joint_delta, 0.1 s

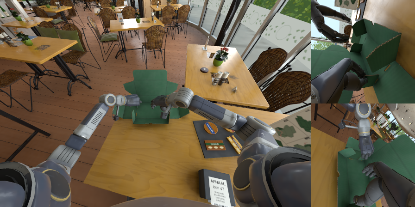R joints 42 59 -87 106 49 -63 11, 468 -45 128, 9 -2 -100, 65 76 4, 72, tips 15 3 124, 21 91 125, 4 91 125, -12 91 122, -27 93 108. L joints 45 42 -70 80 68 -52 -89, 583 114 65, 60 -2 -80, 1 100 -1, 0, tips 17 -44 124, 21 -55 125, 7 -54 126, -11 -40 117, -27 -50 109. Torso joints 581. Base. Head -3 52. Camera 105 -5 656, 62 -3 -78, -5 -100 0

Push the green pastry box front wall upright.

R485418469619291355774501t500500500i500500500m500500500l500501499 L490501499476504500494500t505460474i499523488m498515492r498492505l500500500 B500500500 E500500
